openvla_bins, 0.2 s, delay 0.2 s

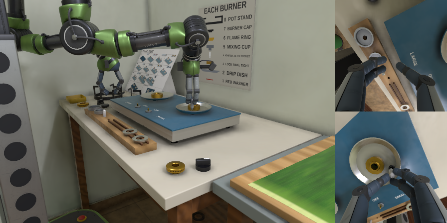R 81 -42 883, 2 96 27, 9 27 -96, 0, tips 0 -10 145, 12 12 147, -12 3 145. L -240 -86 1067, 3 96 28, 100 -5 4, 20, tips 0 19 145, 12 -18 146, -12 -18 146. Base. Camera 1131, -3 -96 -27

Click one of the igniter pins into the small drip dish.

128 131 129 128 128 128 0 128 128 128 128 128 128 128 128 128 128 128 128 128 128 128 41 128 128 128 128 128 128 128 128 128 128 128 128
